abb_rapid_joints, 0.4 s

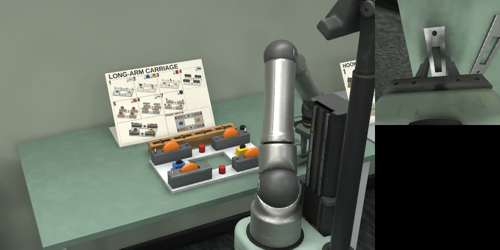R joints 117 36 -25 105 21 44 19, -331 -350 25, 0 0 -100, 13 -99 0, 41. Torso joints 465. Base. Camera 704 950 959, -35 -82 -45, -92 40 -3
MoveAbsJ [117.2,35.9,-25.3,104.8,21.0,44.0,19.1], vmax, fine, tool0;
g_MoveTo 41.3;
Set_torso [465.2];
Set_base [0.0,0.0,0.0];

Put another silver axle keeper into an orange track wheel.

MoveAbsJ [108.7,26.5,-29.3,107.9,16.6,49.7,28.9], vmax, fine, tool0;
g_MoveTo 1.1;
Set_base [0.1,0.0,0.0];
